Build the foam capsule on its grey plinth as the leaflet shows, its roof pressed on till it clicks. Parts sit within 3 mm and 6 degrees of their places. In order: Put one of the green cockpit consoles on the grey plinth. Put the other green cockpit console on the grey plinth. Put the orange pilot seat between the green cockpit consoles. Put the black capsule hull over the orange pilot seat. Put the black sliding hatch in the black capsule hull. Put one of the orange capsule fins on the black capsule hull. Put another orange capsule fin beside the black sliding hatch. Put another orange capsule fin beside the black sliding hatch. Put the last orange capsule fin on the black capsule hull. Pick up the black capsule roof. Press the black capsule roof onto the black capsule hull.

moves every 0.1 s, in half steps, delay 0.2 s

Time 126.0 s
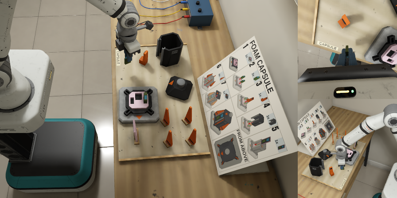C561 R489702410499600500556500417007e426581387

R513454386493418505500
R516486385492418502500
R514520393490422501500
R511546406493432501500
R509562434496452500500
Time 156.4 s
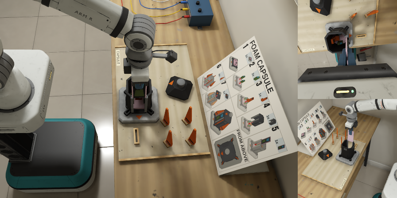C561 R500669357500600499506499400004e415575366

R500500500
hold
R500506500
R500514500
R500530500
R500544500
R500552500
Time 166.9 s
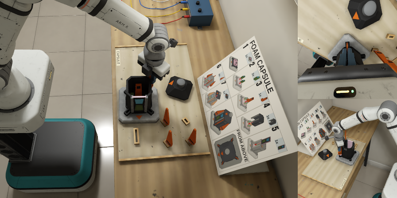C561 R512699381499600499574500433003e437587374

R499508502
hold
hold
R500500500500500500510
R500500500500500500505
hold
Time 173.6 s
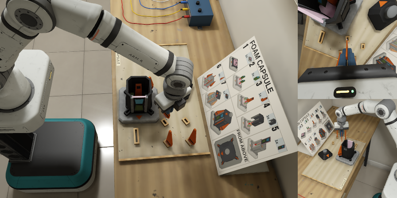C561 R526692347499600502580500560003e445593359

R461524524512482511500
R475528516506490506500
R486520508
R494510503
hold
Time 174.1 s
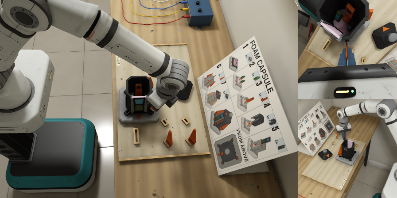C561 R517695353488599512567500574003e444592359

R500500500
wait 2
R499504502
R498508503
R496510503
R497510501
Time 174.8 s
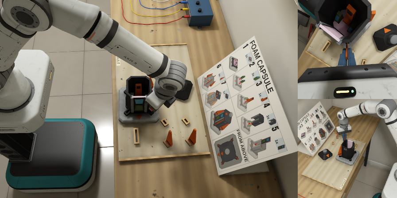C561 R516697354488599511567500574003e444592359

R500508500
R501504498
R501502498
R498500499497500496500
R496500503493500492500
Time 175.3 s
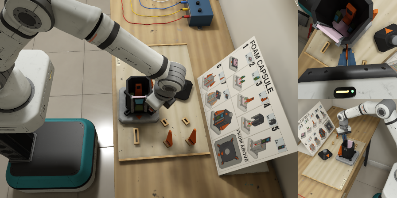C561 R516699354488599512567500574003e444593359

R495498504490498490500
R495498504490498490500
R495500504491500491500
R494502506492502489500
R495502504491500491500
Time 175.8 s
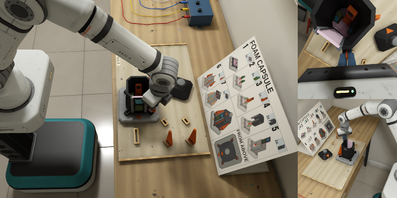C561 R515699355494600505567500574003e441590361

R496504503
R499508502498500499500
R500512500
R500512500
hold
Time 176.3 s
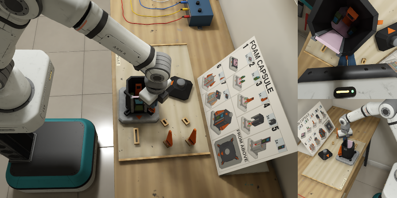C561 R514700356500600500567500574003e438587363

hold
R500504500500500500510
R498504499500500500505
hold
hold
hold
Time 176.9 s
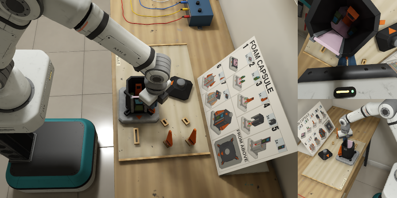C561 R513702355500600500567500574009e439588363

hold
R500498500500500500508
hold
hold
R500500500
hold
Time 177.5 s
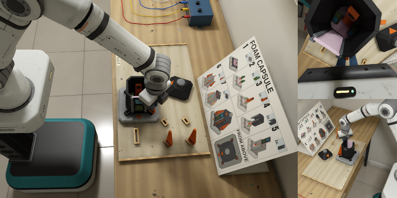C561 R513702355500600500567500574014e439588363

R500492500
R500480500
R500454500
R500428500500500500522
R500418500
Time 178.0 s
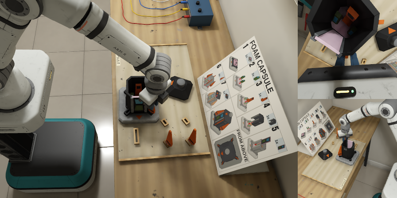C561 R514700355500600500567500574014e438587363

R501422498
R510446483500504500500
R521474462500508500500
R539496430500514500500
R553508406500520500500
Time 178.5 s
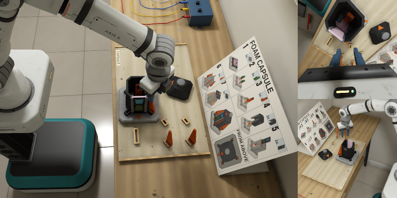C561 R514681354500600500568500573036e431582363

R557526397500522500500
R553544401500520500500
R536544431498516499500
R520532463498510499500
R508514486
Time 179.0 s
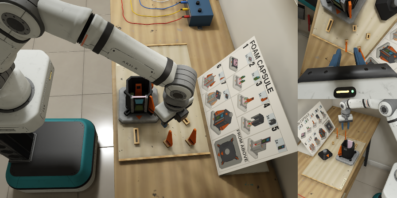C561 R527685330500600501579500561036e443593352

hold
hold
hold
hold
hold
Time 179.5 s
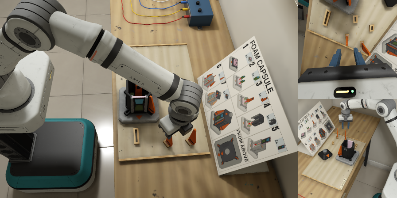C561 R530690325500600500582500557036e447597349

R500506500
R500516500
R500538500
R498556499
R498564499
R497560501
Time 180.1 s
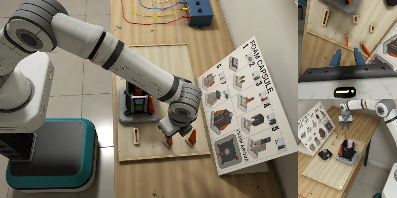C561 R530694325500600500582500557036e448598349

R499542502
R500524500
hold
R500502500
R500500500500500500464
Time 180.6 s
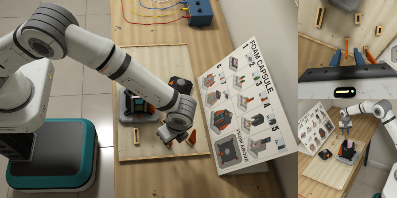C561 R530707325500600500582500557036e452602348

hold
hold
hold
hold
hold
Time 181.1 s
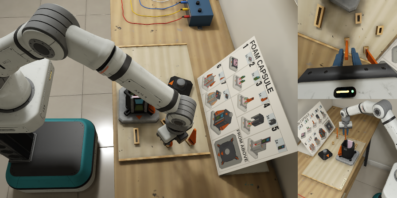C561 R530708325500600500582500557022e452603348

hold
hold
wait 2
R499492502
R499480502
R500458500
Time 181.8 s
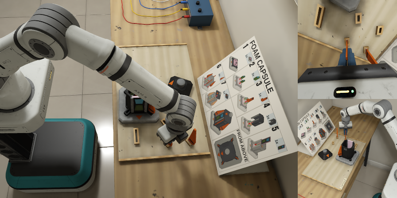C561 R530708325500600500582500557003e452603348

R497438501
R488434505502508501500
R475444511503520502500
R450466525505542503500
R426484539507562504500
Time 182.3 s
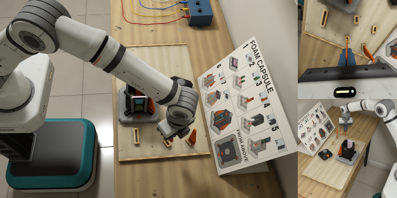C561 R529697325500600500582500557003e448597349

R409494548509574505500
R403496551510580503500
R403498551511582501500
R403498551512582500500
R407500549511578497500
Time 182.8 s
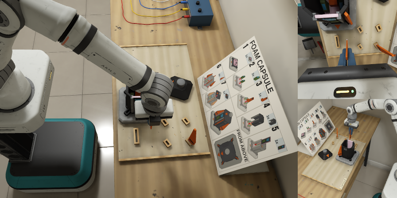C561 R509691336500600507600500501003e432584354

R418502544509572496500
R445514538506554497500
R472526530504532500500
R492528518502514501500
R501520510
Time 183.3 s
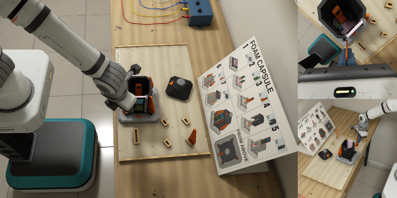C561 R487692349511599513578499438003e412574360

R503510504
R502504501500500500500
hold
hold
hold
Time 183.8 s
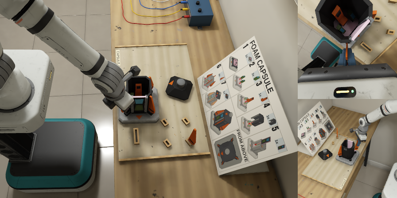C561 R486697352512598513574500433003e414575360

R502504501
R503508502
R503510502
R502508501
R500506500
R498504499
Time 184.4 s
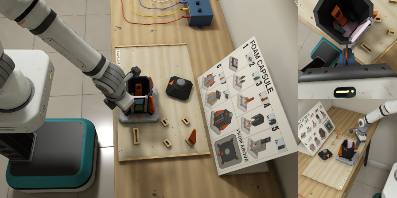C561 R487698352512598513574500433003e416575360

hold
R502498501495500504500
R503498502492500507500
R504500505489500508500
R504500505488500509500
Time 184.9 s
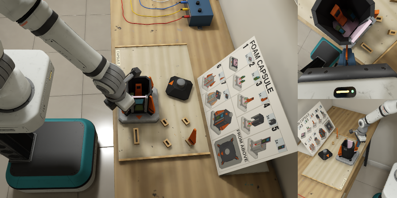C561 R487699352511599512574500433003e417576360

R504502505490500510500
R504502505491500509500
R503504502492500507500
R502506501
R500510500
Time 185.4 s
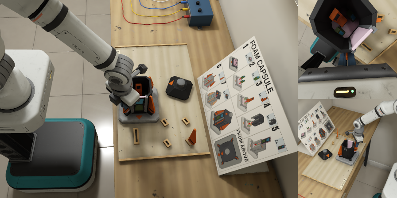C561 R488699354502600502574500433003e420577363

R500512500
R500510500
hold
hold
R500502500500500500510
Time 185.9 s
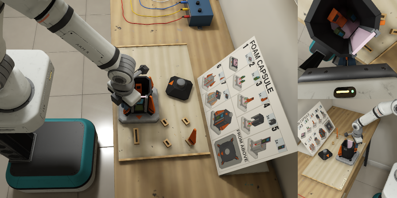C561 R489702354501600500574500433003e422578363

R500502500500500500505
hold
hold
hold
hold
R498500499500500500508
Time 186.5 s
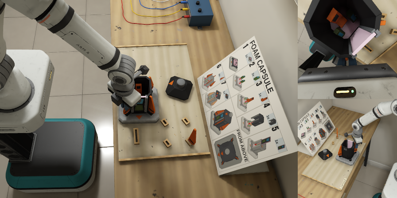C561 R489702354501600500574500433006e423578363

hold
hold
hold
R499496502
R499490502
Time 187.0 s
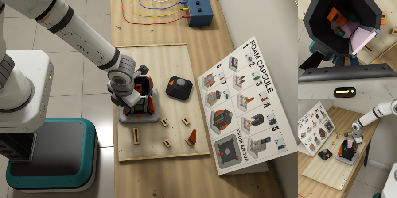C561 R488702354501600500574500433014e423578363

R500478500
R503452499
R503430499500500500522
R500420500
R501426498500498500500
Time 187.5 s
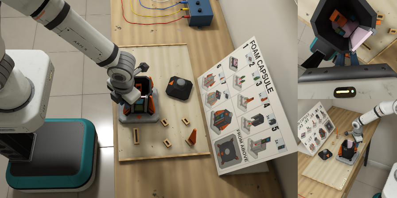C561 R489697354501600500574500433014e419576363

R512448495500492500500
R532472488499482502500
R565490474499462502500
R590498461500446500500
R605502455502436501500
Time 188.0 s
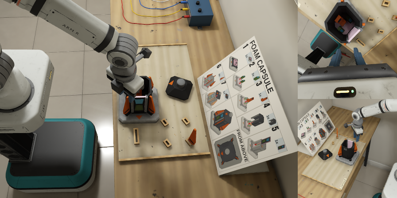C561 R490681353501600500577499436036e413574364

R612502455500432500500
R616502452500430500500
R614502451500430500500
R614506451499430497500
R610516454499430497500
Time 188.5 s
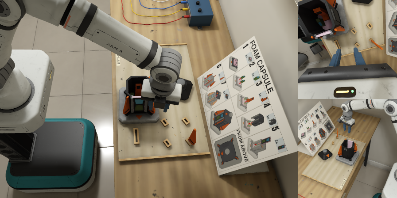C561 R519680341499600500600501493036e436586358

R603534459501436498500
R586546465501448498500
R557538477499466497500
R527520488499482497500
R509506496
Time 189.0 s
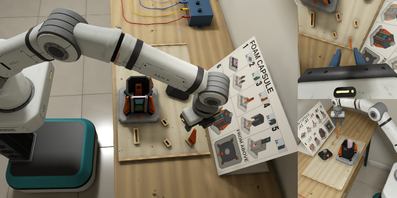C561 R547686329499600500586500551036e459610350

hold
hold
hold
hold
R500508500
R499518502
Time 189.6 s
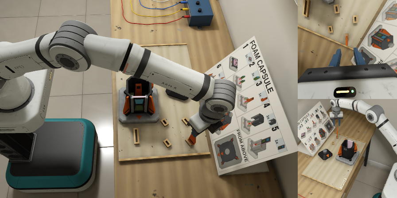C561 R551689327500600500582500557036e462615349

R497538501
R497554501
R498564499
R500564500
R500544500
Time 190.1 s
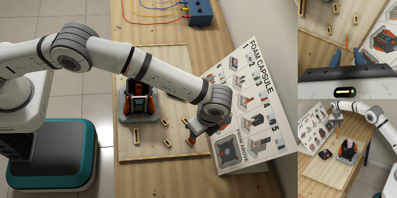C561 R551697327500600500582500557036e463616349

R498524499
R498508499
hold
hold
R500498500500500500464
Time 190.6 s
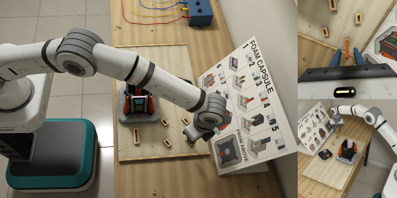C561 R551707327500600500582500557036e465620348

hold
hold
hold
hold
hold
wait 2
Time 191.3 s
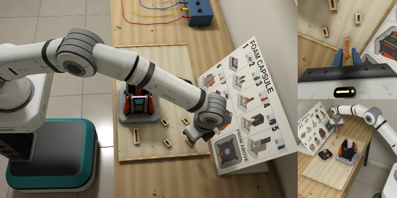C561 R551707327500600500582500557021e465620348

hold
hold
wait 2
R499492502
R499480502
R500454500
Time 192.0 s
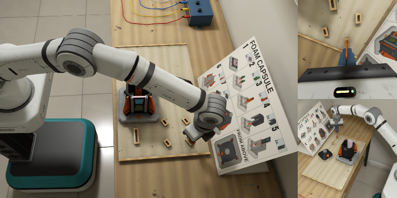C561 R551707327500600500582500557003e465620348

R497430501500502500500
R487412511502514501500
R474404522501530503500
R454400536501554503500
R439400548503572502500
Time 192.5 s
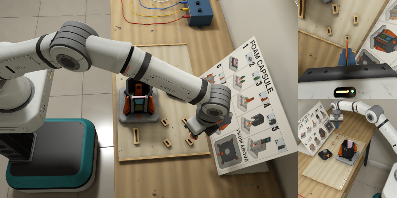C561 R550693328500600500584500554003e461614349

R429400557506582501500
R427406560506584501500
R429422561506586501500
R430442560506586501500
R428466559504586500500
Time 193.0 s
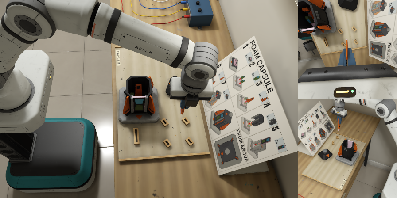C561 R534667341501600504600499491003e443592356

R430486560505586498500
R430496560504586497500
R430500555504586497500
R430500555503586495500
R429498557503586495500
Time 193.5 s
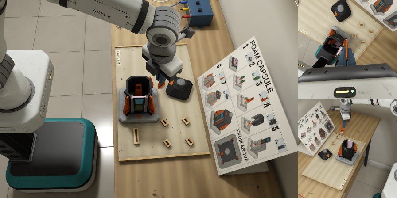C561 R517658356507600506568500426003e421577364

R429498557500586496500
R430500555500586496500
R431506553500586496500
R431518551500584496500
R442542543499572497500
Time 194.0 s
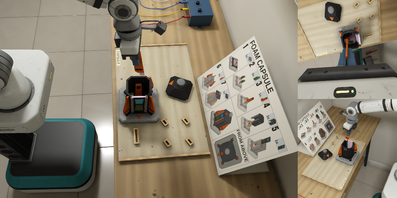C561 R496658373515599497485500401003e400570370

R455564532499554497500
R476580519498532499500
R489586508500514500500
R496586503
R501582498
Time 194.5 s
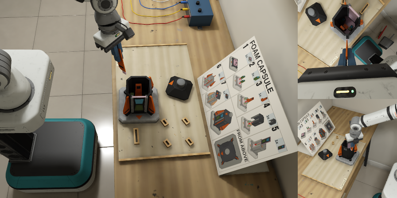C561 R482671383514598488434500425003e395569373

R506574494
R509564491
R509546491
R508526493
R505510496
